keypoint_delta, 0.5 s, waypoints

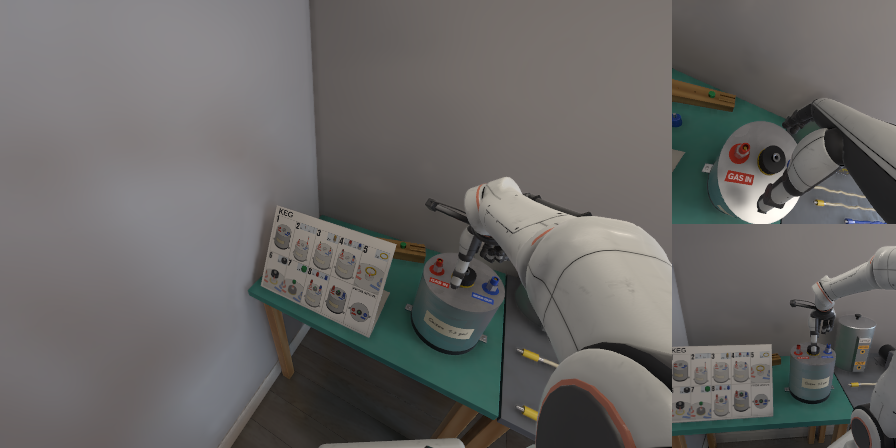R 348 516 491, 0 100 0, 69 0 73, 135, tips 21 -12 176, 33 144 178, 9 143 178, -14 57 94, -30 55 85. Base. Camera 787, 0 61 79, 100 0 0

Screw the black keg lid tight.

R498504500554500486446501513t500510500i500492500m500491500r500500500l500500500 B500500500
